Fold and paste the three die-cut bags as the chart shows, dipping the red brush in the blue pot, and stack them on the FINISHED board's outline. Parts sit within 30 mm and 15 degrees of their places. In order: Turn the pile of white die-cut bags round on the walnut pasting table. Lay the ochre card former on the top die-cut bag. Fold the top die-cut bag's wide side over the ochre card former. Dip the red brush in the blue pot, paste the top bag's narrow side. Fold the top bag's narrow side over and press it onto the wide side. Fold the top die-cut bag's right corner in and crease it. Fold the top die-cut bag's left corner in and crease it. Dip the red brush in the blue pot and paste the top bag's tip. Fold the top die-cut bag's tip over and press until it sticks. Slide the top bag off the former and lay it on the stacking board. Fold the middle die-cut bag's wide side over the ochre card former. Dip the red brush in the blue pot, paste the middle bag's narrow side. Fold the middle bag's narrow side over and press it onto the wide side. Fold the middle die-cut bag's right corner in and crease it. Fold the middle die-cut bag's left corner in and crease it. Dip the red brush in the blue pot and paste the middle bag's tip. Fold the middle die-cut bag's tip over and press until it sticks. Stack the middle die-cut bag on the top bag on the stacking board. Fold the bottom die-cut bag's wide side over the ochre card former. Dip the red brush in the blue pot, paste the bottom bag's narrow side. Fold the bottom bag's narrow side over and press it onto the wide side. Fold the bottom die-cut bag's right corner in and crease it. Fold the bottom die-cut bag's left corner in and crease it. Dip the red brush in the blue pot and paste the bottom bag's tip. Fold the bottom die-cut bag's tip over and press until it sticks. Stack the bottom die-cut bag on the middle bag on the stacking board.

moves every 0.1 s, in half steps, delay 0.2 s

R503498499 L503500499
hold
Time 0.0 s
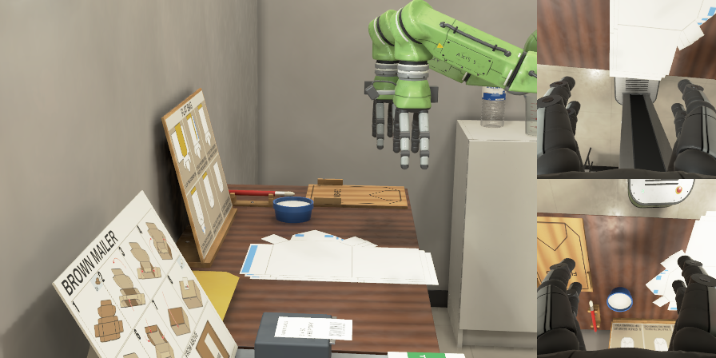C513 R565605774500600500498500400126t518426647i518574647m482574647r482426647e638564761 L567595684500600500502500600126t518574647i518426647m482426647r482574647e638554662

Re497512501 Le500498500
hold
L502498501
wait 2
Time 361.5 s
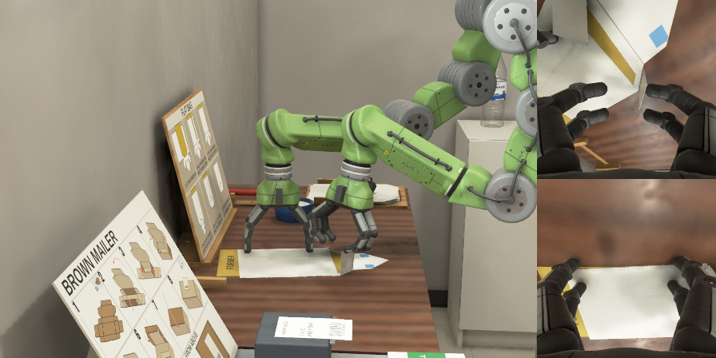C513 R502654719500600499600500505120t519432646i518568646m482567647r482433646e574591747 L532645686481598497579514440043t518529630i518470630m482470631r482530630e614610665

Rm500502500 L483528519503508503500
L484526517506506507500
L487522514506502507500
L491520509504500506500
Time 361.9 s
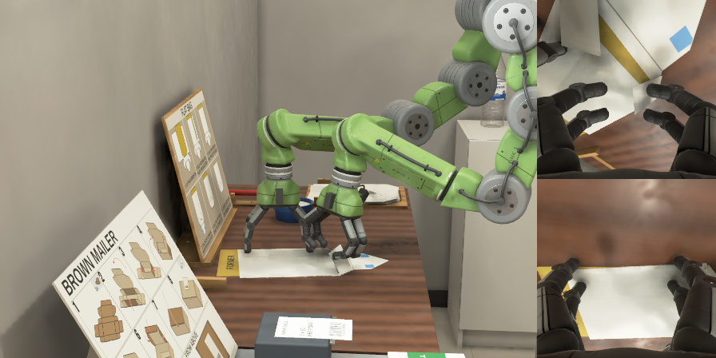C513 R503654719500600499600500505120t519432646i518568646m482567647r482433647e574591747 L528649691480598499575515436044t518530631i518470630m482470631r482530630e610611666

Rm500502499 L498518505
L501512503
hold
Rm500502499r500500499
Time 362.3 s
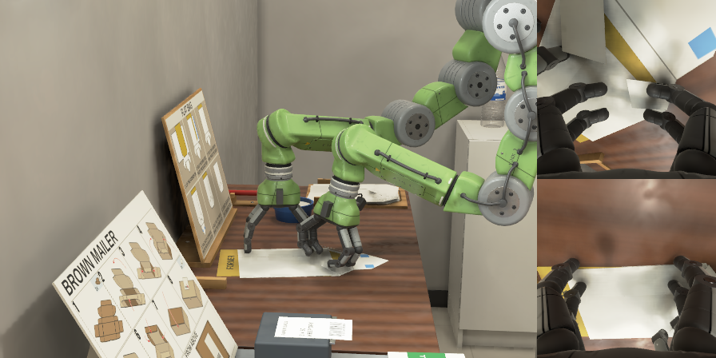C513 R503654719500600499600500505120t519432646i518568646m482567647r482433647e574591747 L526654693476597502574519435044t518530630i518470630m482470631r482530630e611612666

hold
Rm500502500 L502498495
R505508502 L504500471499498502500
R505512502r500499500 L508502453497496501500
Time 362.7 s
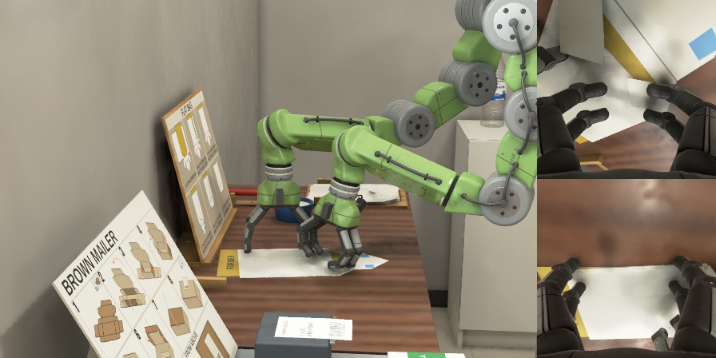C513 R503654719500600499600500505120t519432646i518568646m482568646r482432646e575591747 L526655693476597502574519435044t518530630i518470630m482470631r482530630e611612666

L508510464497498501500
L504518486
Rm500501500r500499501 L501516498
R505512502502500501500 Lt500503504
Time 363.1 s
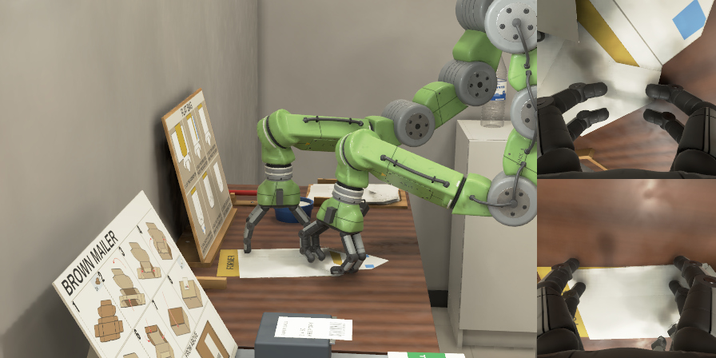C513 R503654719500600499600500505120t519432646i518568646m482568646r482432646e574591747 L527656686476597501575519436042t518528628i518470630m482470631r482530630e615612665

L497512501t500504505
Rm500501500 Lt500505505
Lt500505506
Lt500506507
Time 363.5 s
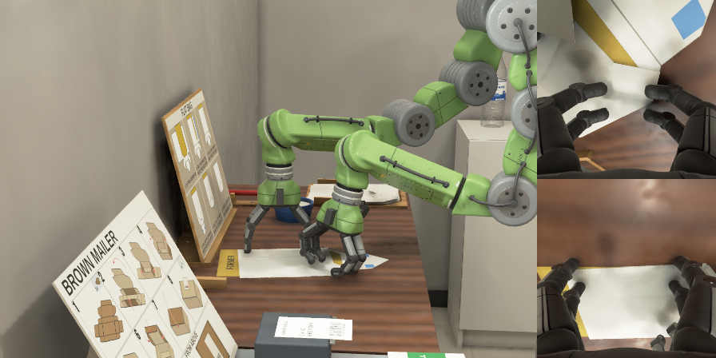C513 R503654719500600499600500505120t519432646i518568646m482568647r482432647e574591747 L527656686476597501575519436041t518527627i518470630m482470631r482530630e614612665

L500512500
R504512502 L500510500t500506507
R504502502 L500500500t500507507
R504494502r500501500 L500490500
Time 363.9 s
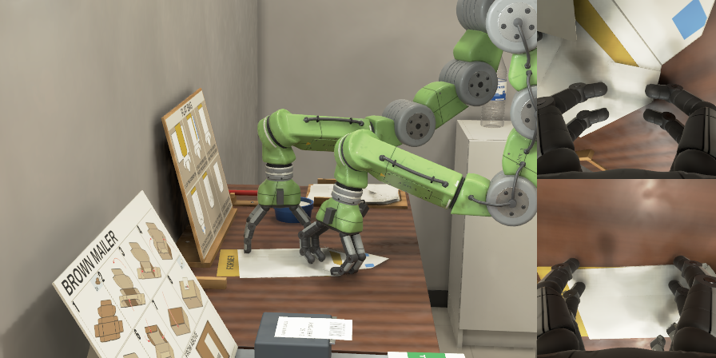C513 R503654719500600499600500505120t519432646i518568646m482568647r482431647e574591747 L527656686477597501575518436042t519528629i518470630m482470631r482530630e614612665

R502492501 L501492498t500507505
L503496499t500505502
R504496500m500499500 Lt500503500
Lt500501499
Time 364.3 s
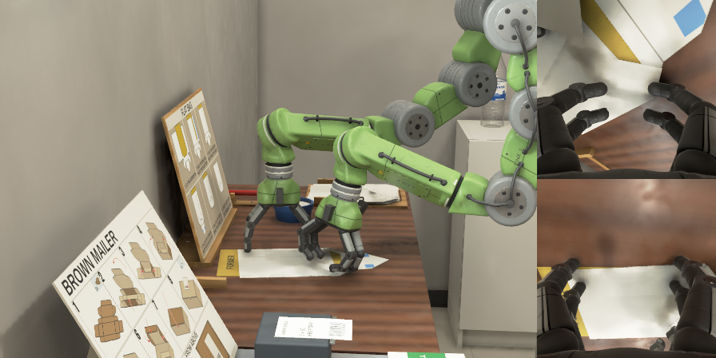C513 R503653719500600500600500505120t519432646i518568646m482569647r482432647e575591747 L527654686476597500575519436046t519533634i518470630m482470631r482530630e614612665

hold
Lt500499498
R502492501t500506500i500494500m500495500r500505499 L501492503t500497497
R502482501t500512500i500488500m500489500r500510499 L502480501t500496497
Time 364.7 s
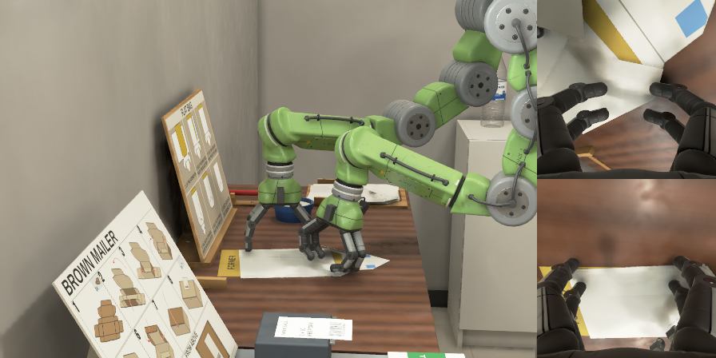C513 R503653719500600500600500505120t519432646i518568646m482568647r482433647e575591747 L527654686476597500575519436048t519534634i518470630m482470631r482530630e614612665

R501466507t500511500i500488500m500488500r500511500 L497468483501500498500
R499450522t500508500i500488500m500489500r500512500 L486460448501500492500
R499444537500504500500t500505500i500487500m500488500r500513500 L483464422503502488500
R499452546500514500500t500504500i500487498m500488499r500512499e501494518 L486476410501502487500
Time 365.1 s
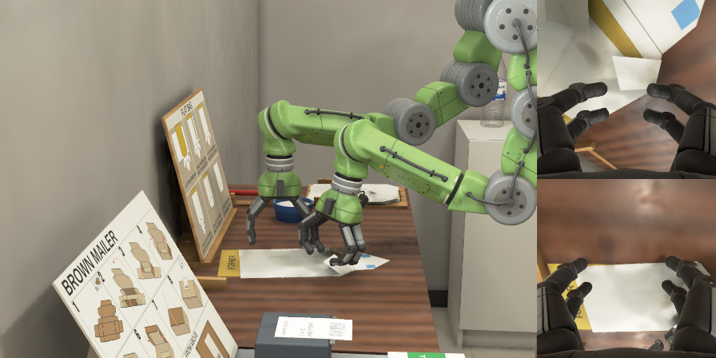C513 R503648720500600500600500505097t519444646i518557646m482557647r482443646e575590747 L526649683477597501575518436044t519530630i518470630m482470631r482530630e613611666

R500466553501522498500t500505500i500488493m500488495r500512493e498502519 L492488406501502487500
R504476559501530498500t500507500i500487487m500488489r500513487e503498523 L495494404502502486500e458494490
R507486567500536500500t500509498i500488487m500487486r500512486 L498498403502502486500
R507492571500538500500t500510494i500489491m500489489r500511491 L498498403499500487500
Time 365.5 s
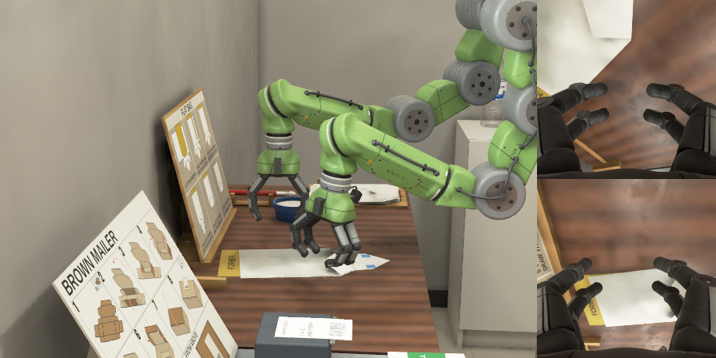C513 R502639730500600500600500493074t519450646i518540642m482541644r482460642e575589751 L523645664486599504575513435044t519530630i518470630m482470631r482530630e606609666

R507496573500536500500t500509491i500497496m500492494r500503496 L499498425500500491500
R508498574501536498500t500510488i500498499m500498498r500502499 L501498463
R510498575501536498500t500511490i500498500m500497500r500503500
R508496574500536500500t500509494m500498500r500503500 L504498502498500499500
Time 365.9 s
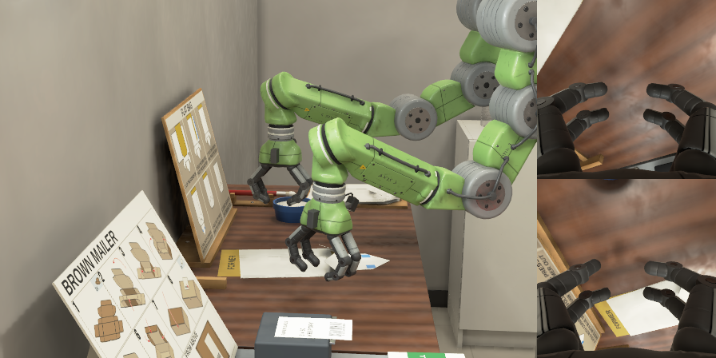C513 R503637743500600499595500470051t519461641i518528631m482529631r482471631e578589757 L523645647494600506575508435044t519530630i518470630m482470631r482530630e598607663

R508498574502536501500t500503502i500496499m500495499r500504499
R508498574502536501500t500503502i500486494m500486494r500514494
R507498573500536500500t500498499i500499500m500501500r500501500
R505500572501536498500t500502497i500503502m500504502r500497502
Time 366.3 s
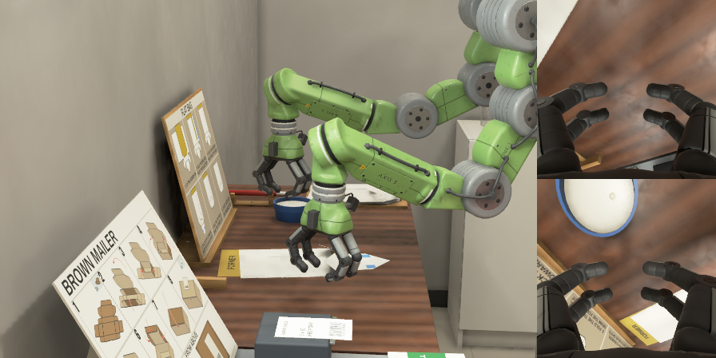C513 R505637761500600500582500443037t519472633i518525630m482524630r482475630e581589763 L523645646495600505575508435044t519530630i518470630m482470631r482530630e597607662

R498500572501536498500i500507503m500507503r500493503
R493498569502536501500
R490498570502536501500
R487498567502536501500
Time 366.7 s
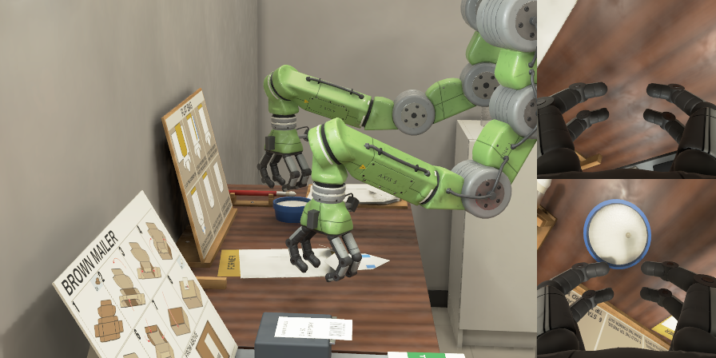C513 R505637776501600499563499423035t519474631i518525631m482525631r482475631e581588768 L523645646494600505575507435044t519530630i518470630m482470631r482530630e597607662

R481500566500536500500
R476502564500536500500
R469502563502536501500
R466502561502536501500
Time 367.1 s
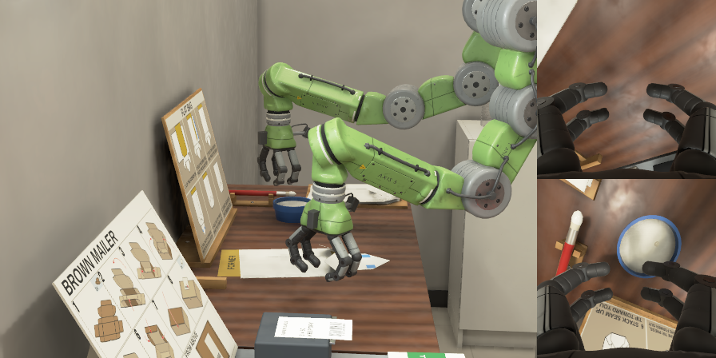C513 R501637791501600499540499409036t519474631i518526631m482526631r482474631e576586774 L523645646494600505575507435044t519530630i518470630m482470631r482530630e597607662

R462502560501536503500
R460502559501536503500
R458502558502536501500
R458502558502536501500
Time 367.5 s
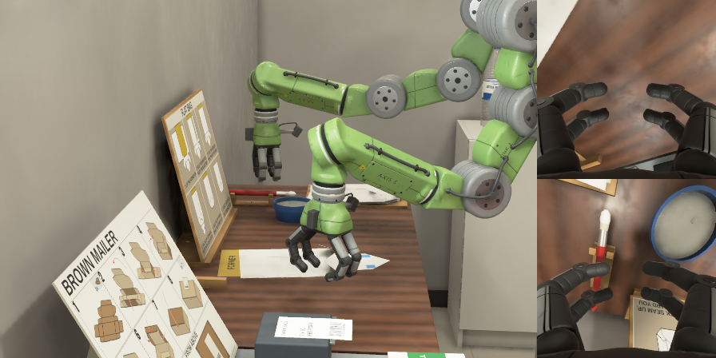C513 R493638804501600499514499401036t519474631i518526631m482526631r482474631e568581780 L523645646494600505575507435044t519530630i518470630m482470631r482530630e597607662

R469500545501528503500
R486498520501514503500
hold
hold
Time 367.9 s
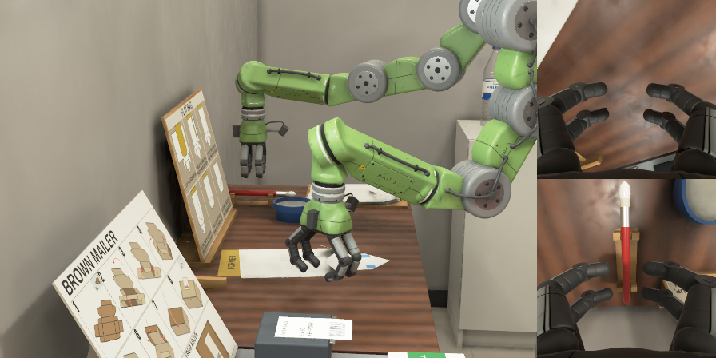C513 R485639815501600499492499400036t519474631i518526631m482526631r482474631e558573788 L523645646495600505575507435044t519530630i518470630m482470631r482530630e597607662

hold
hold
L500500500
R501498498
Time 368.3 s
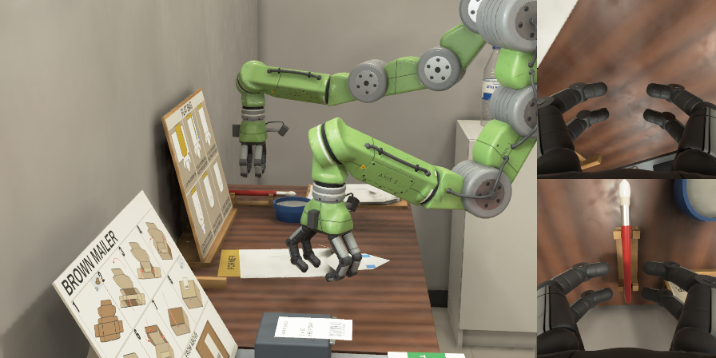C513 R486638815500600500491500400036t519474631i518526631m482526631r482474631e558573788 L523645646494600505575507435044t519530630i518470630m482470631r482530630e597607662

hold
hold
hold
R503518499t500504500i500497500m500497500r500503500
R503540499t500506500i500495500m500495500r500505500
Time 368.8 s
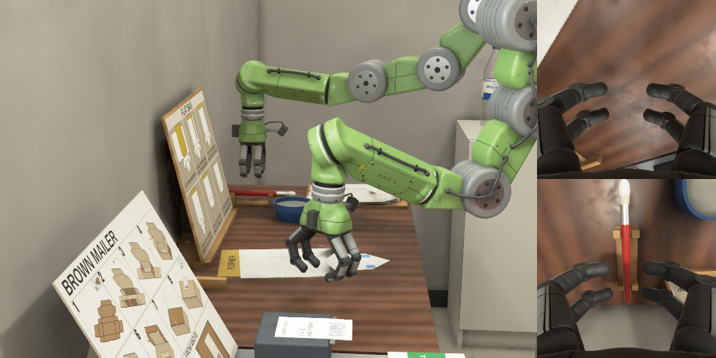C513 R485638815500600500491500400036t519474631i518526631m482526631r482474631e558573788 L523645646495600505575507435044t519530630i518470630m482470631r482530630e597607662

R503550499i500495500m500495500r500505500
R503548499t500503500i500495500m500495500r500505500
R503538499i500495500m500495500r500505500
R503528499t500502500i500495500m500495500r500505500
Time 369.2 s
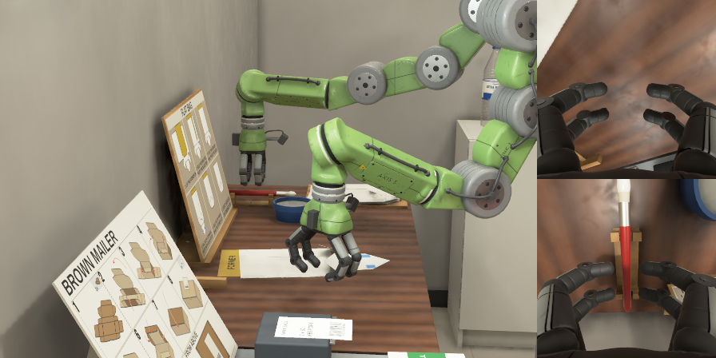C513 R486646815500600500491500400027t519479631i518522631m482522631r482478631e557574788 L523645646494600505575507435044t519530630i518470630m482470631r482530630e597607662

R503514499t500503500i500495500m500495500r500505500
Rt500503500i500495500m500495500r500505500
Rt500504500i500495500m500495500r500505500
Rt500504500i500495500m500495500r500505500
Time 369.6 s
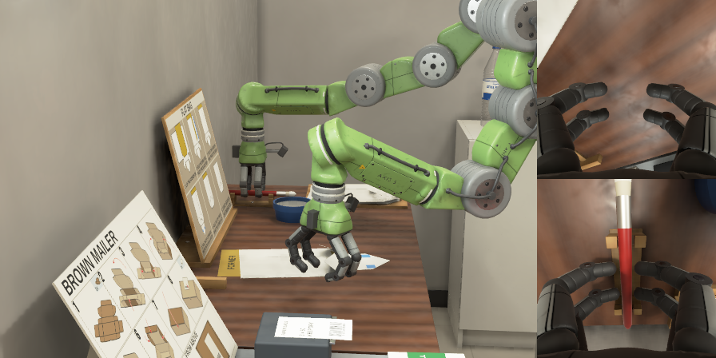C513 R485652815500600500491500400018t519482631i518516631m482516631r482484631e557575788 L523645646494600505575507435044t519530630i518470630m482470631r482530630e597607662

Rt500504500i500499500m500500499r500500499
Rt500500499i500499499m500499499r500502499
Rt500503497i500493496m500492496r500508496
R503498499t500507495i500486492m500486492r500514492
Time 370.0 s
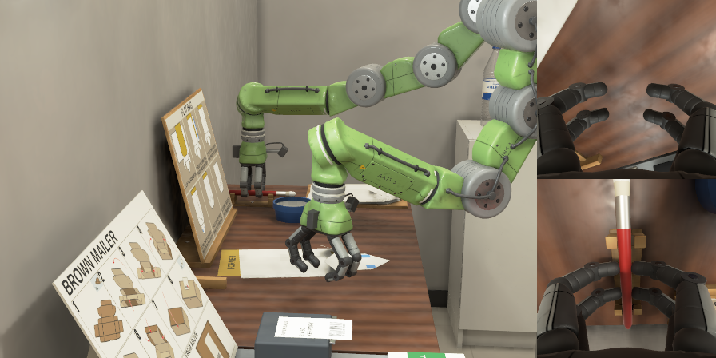C513 R486652815500600500491500400011t519486631i518513631m482514631r482486631e557575788 L523645646494600505575507435044t519530630i518470630m482470631r482530630e597607662

Rt500510494i500483489m500482489r500518489
Ri500484491m500484491
Rr500517490
hold
hold
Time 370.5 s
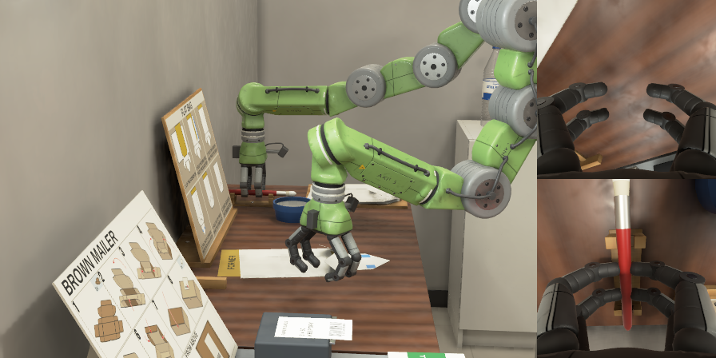C513 R486652814500600500491500400008t519487629i518511630m482511630r482487630e557576788 L523645646494600505575507435044t519530630i518470630m482470631r482530630e597607662

R504496502
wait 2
R504476500
R507454499500498504500
R519432493502500516500e551540484
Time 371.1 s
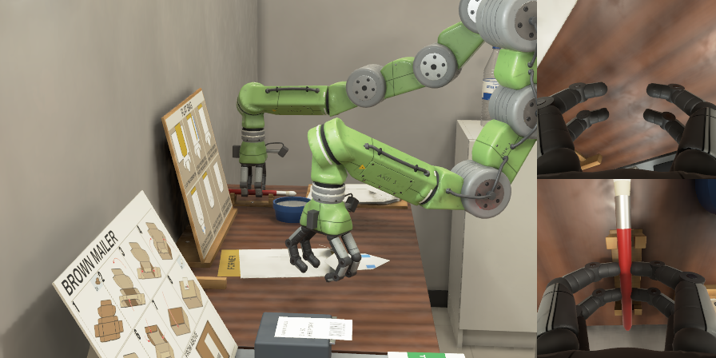C513 R486652815500600500491500400008t519487630i518511630m482511630r482487630e557576788 L523645646495600505575507435044t519530630i518470630m482470631r482530630e597607662

R529424485503504528500e578560474
R524434471507508534500e581556466
R514454460507512534500e572546462
R508468453507514534500e568544461
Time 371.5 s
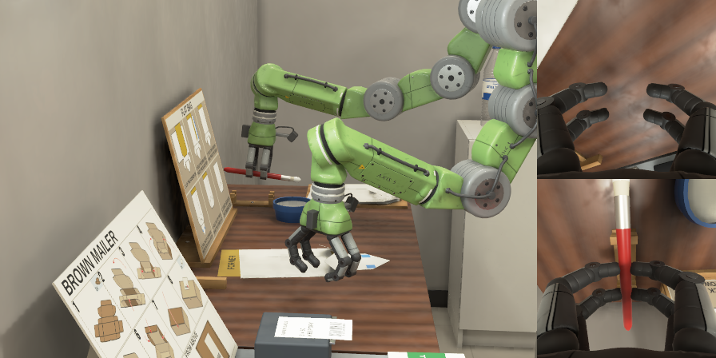C513 R488639813489599502490500400008t519487630i518511630m482511630r482488630e568583785 L523645646495600505575507435044t519530630i518470630m482470631r482530630e597607662

R508472453507514534500e568542461
R511474452509514535500e571540460
R515472452509514535500
R518472451507514534500
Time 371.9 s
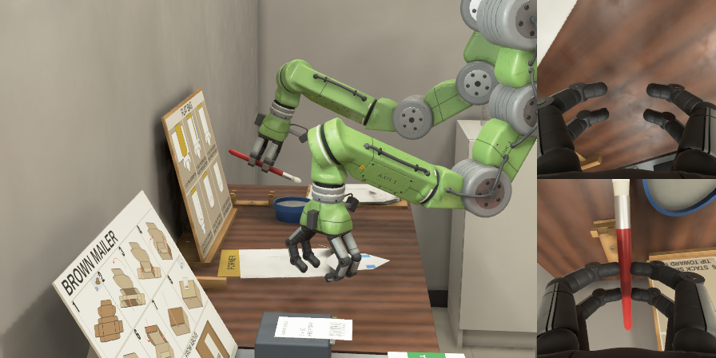C513 R490630804462592511479503402008t519487630i518511630m482511630r482488630e583593776 L523645646495600505575507435044t519530630i518470630m482470631r482530630e597607662

R520474452507514534500
R519482454507514534500
R518492460508512532500
R512520473504508520500
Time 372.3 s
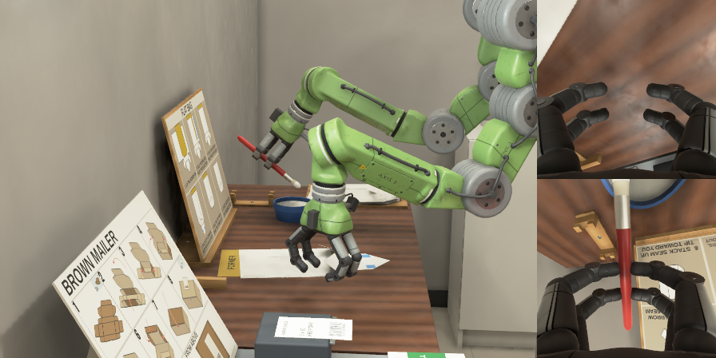C513 R493624794442579521468502405008t519487630i518511630m482511630r482488630e599600769 L523645646494600505575507435044t519530630i518470630m482470631r482530630e597607662

R506542487
R501540498
R502526501
R504510500
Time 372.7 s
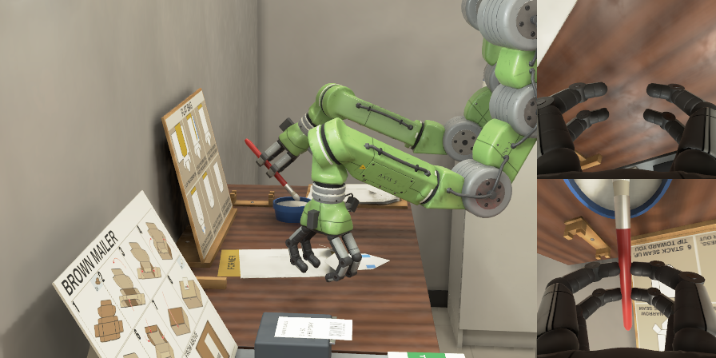C513 R494628789435571526463500407008t519487630i518511630m482511630r482488630e609604766 L523645646494600505575507435044t519530630i518470630m482470631r482530630e597607662

R508498497
R506470496
R503448488500498500500
R511458452500490500500
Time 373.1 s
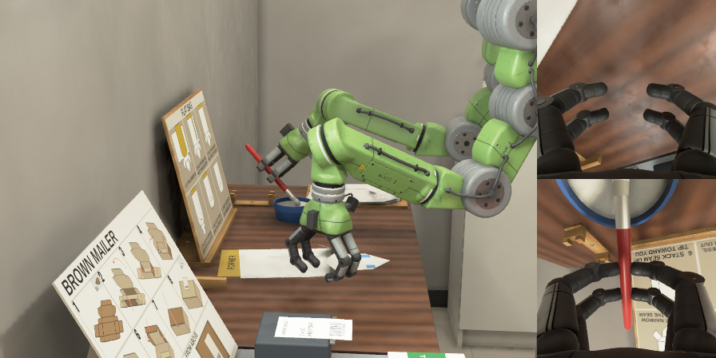C513 R495631788435571526463500407008t519487630i518511630m482511630r482488630e611604765 L523645646494600505575507435044t519530630i518470630m482470631r482530630e597607662

R523484420500480500500
R525500419500480500500
R521502433499484502500
R520502441499486502500
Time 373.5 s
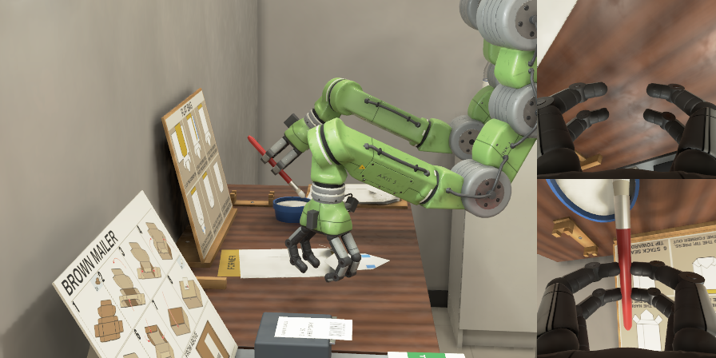C513 R498624777432571520472500404008t519487630i518511630m482511630r482488630e613603765 L523645646495600505575507435044t519530630i518470630m482470631r482530630e597607662

R518502445500486500500
R518504445500486500500
R518502445498488499500
R519502443498488499500
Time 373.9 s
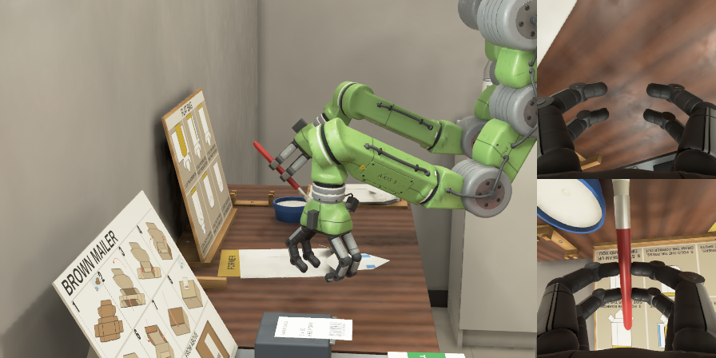C513 R501624765431571514481501402008t519487630i518511630m482511630r482488630e618603764 L523645646494600505575507435044t519530630i518470630m482470631r482530630e597607662

R519502443500486500500
R520502445500486500500
R520502445500486500500
R518502445500486500500
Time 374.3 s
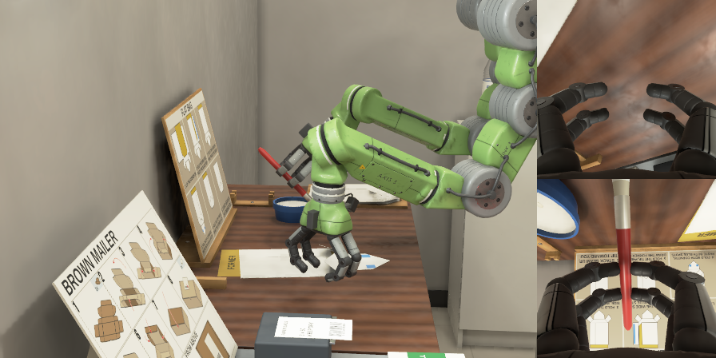C513 R505625751430571507491501400008t519487630i518511630m482511630r482488630e621603765 L523645646495600505575507435044t519530630i518470630m482470631r482530630e597607662

R520502445498488499500
R521502444498488499500
R521502444500486500500
R521504444500486500500
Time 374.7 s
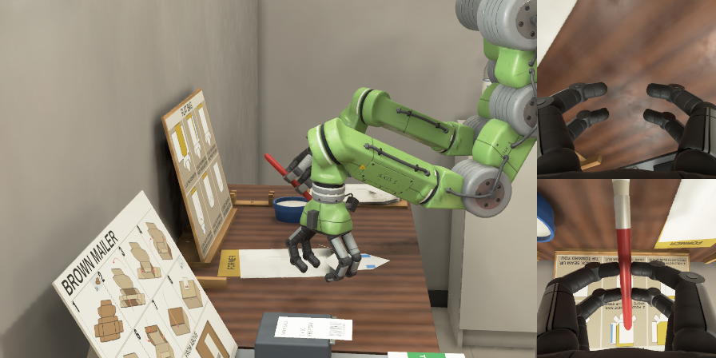C513 R509626741429571501499501400008t519487630i518511630m482511630r482488630e622603765 L523645646495600505575507435044t519530630i518470630m482470631r482530630e597607662

R521504444498486499500
R521502444498486499500
R523500444499486502500
R522502446499488502500
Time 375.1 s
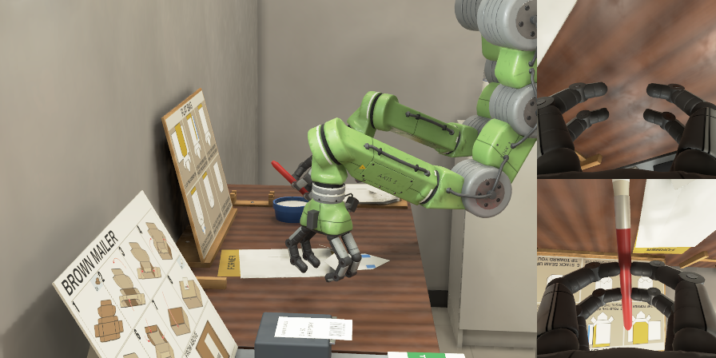C513 R513627727430571493510500401008t519487630i518511630m482511630r482488630e623603766 L523645646494600505575507435044t519530630i518470630m482470631r482530630e597607662

R523502444500488500500
R521502444500486500500
R523502444498486499500
R522502446498486499500
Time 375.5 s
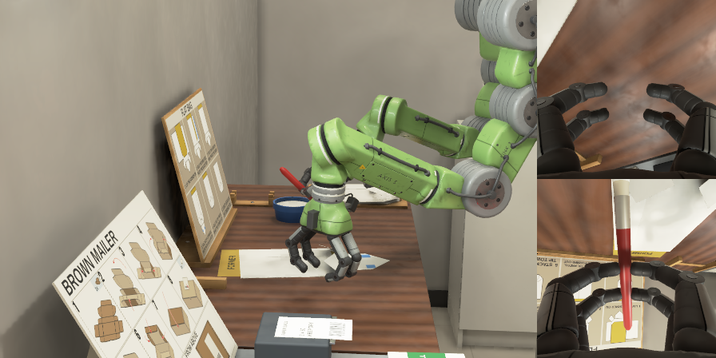C513 R518627715430571487519501402008t519487630i518511630m482511630r482488630e622603766 L523645646494600505575507435044t519530630i518470630m482470631r482530630e597607662

R523502444500486500500
R523502444500486500500
R523502449498488499500
R514500469498492499500
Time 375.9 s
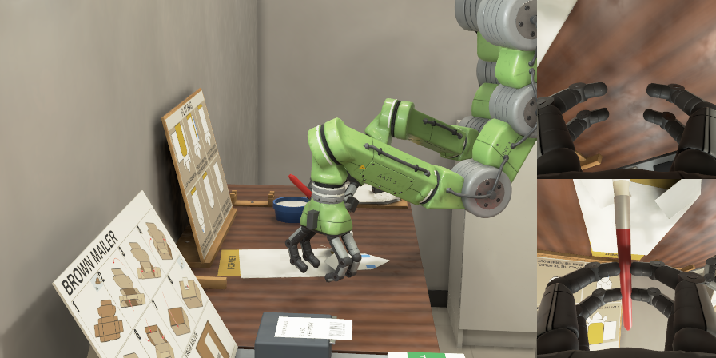C513 R522628702432571480529501404008t519487630i518511630m482511630r482488630e620603765 L523645646495600505575507435044t519530630i518470630m482470631r482530630e597607662

hold
hold
hold
hold
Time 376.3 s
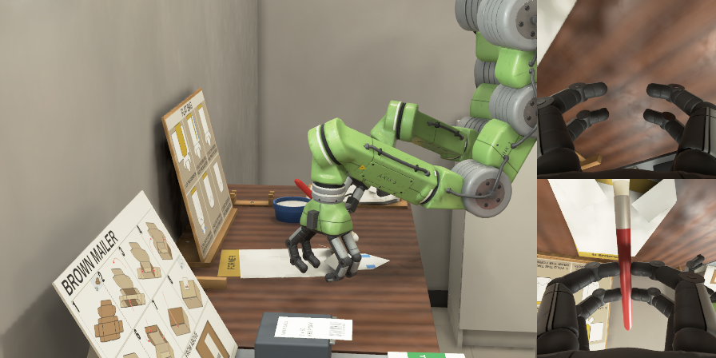C513 R524628697433571477533500406008t519487630i518511630m482511630r482488630e619603764 L523645646494600505575507435044t519530630i518470630m482470631r482530630e597607662

hold
R502500501
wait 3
R512500479500496500500
R521502454500490500500
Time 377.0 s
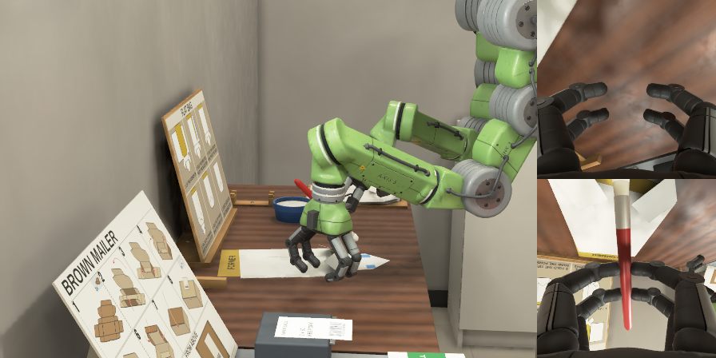C513 R524629697433571477533500406008t519487630i518511630m482511630r482488630e619603764 L523645646494600505575507435044t519530630i518470630m482470631r482530630e597607662

R527510435500484500500
R529520430500482500500
R521536453t500508495i500484490
R509546480
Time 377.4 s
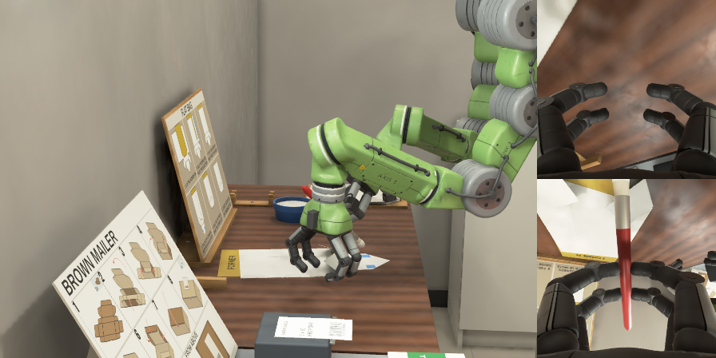C513 R528630686436571471541500409008t519487630i518511630m482511630r482488630e617603762 L523645646494600505575507435044t519530630i518470630m482470631r482530630e597607662

R503540499
R503524503
R502510510
R501502513
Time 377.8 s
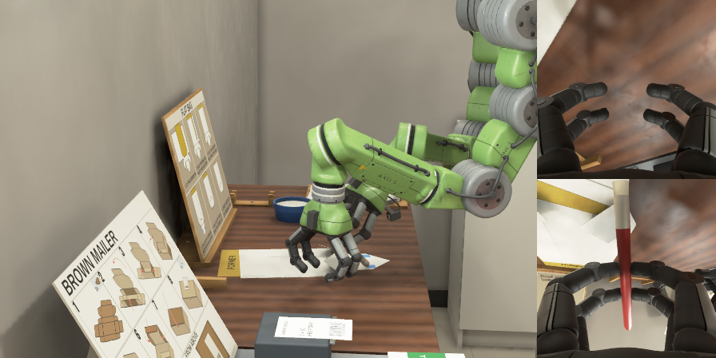C513 R530639681436571470543500410008t519487630i518511630m482511630r482488630e617605761 L523645646495600505575507435044t519530630i518470630m482470631r482530630e597607662

R502498516
R502498514
R510500511
R517500506
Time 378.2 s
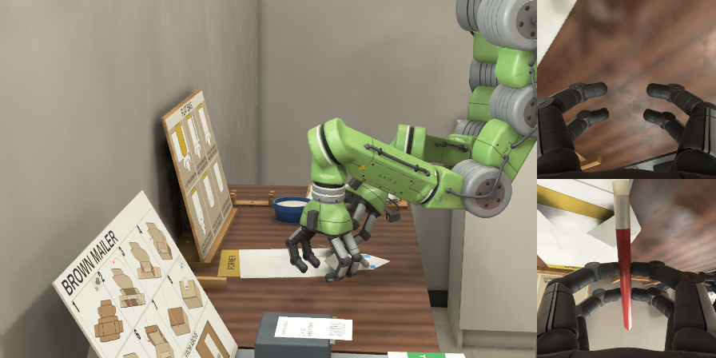C513 R530639684437571469543500410008t519487629i518511630m482511630r482488630e618605762 L523645646494600505575507435044t519530630i518470630m482470631r482530630e597607662

R515498496
R508498488
R503498484
R503500484
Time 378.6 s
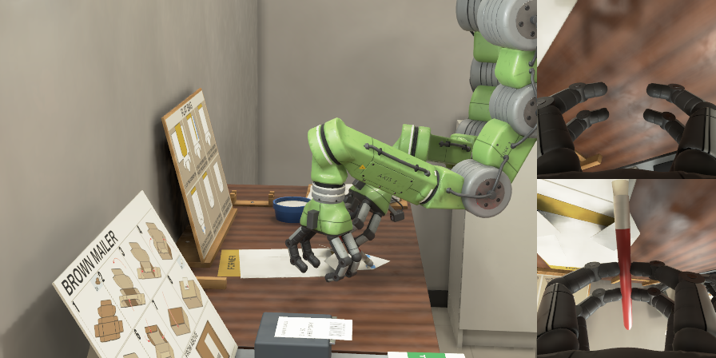C513 R532639684437571469543500410008t519487629i518511630m482511630r482488630e619605764 L523645646494600505575507435044t519530630i518470630m482470631r482530630e597607662

R498500490
R492496499
R492484507
R498474514
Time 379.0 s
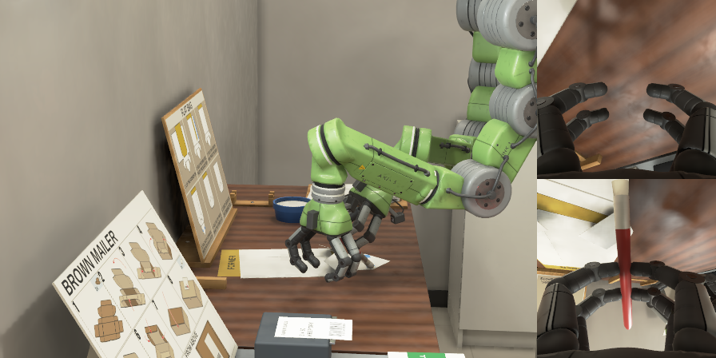C513 R532640681437571470543500410008t519487629i518511630m482511630r482488630e618605762 L523645646495600505575507435044t519530630i518470630m482470631r482530630e597607662

R498480530
R496496542
R496502549
R497504551
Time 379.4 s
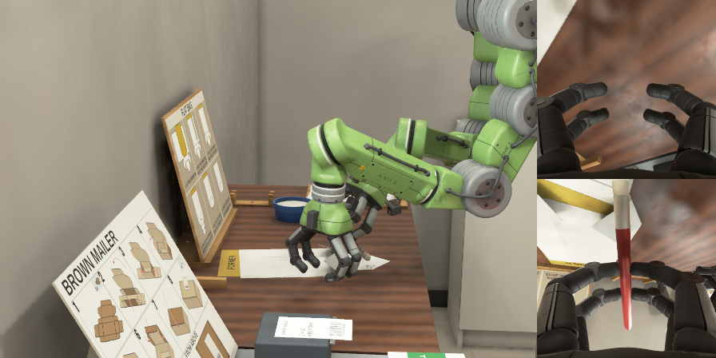C513 R530636686437571469543500410008t519487629i518511630m482511630r482488630e618604763 L523645646494600505575507435044t519530630i518470630m482470631r482530630e597607662

R497504551e523506521
R496506547
R498510530
R499512513
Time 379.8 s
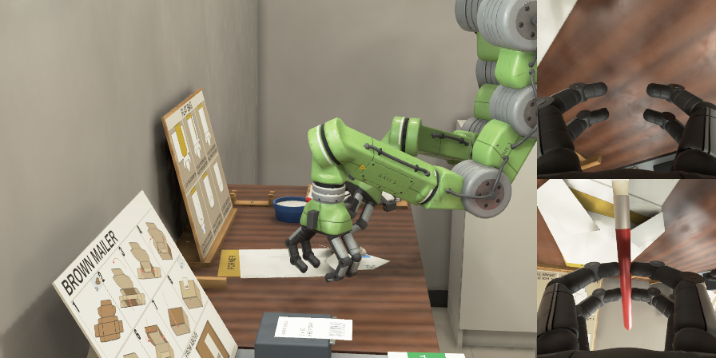C513 R529637696437571469544500410008t519487629i518511630m482511630r482488630e623605768 L523645646495600505576507435044t519530630i518470630m482470631r482530630e597607662

R501510507
R501504512
R502500514
R502498514
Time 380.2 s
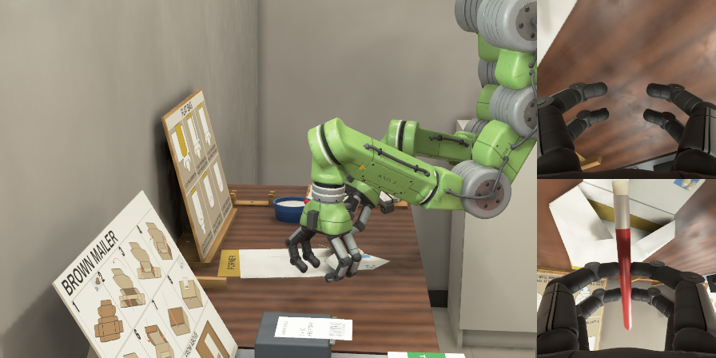C513 R529640699437571469543500410008t519487629i518511630m482511630r482488630e625605769 L523645646495600505575507435044t519530630i518470630m482470631r482530630e597607662

R510498511
R517498506
R515500496
R508500486
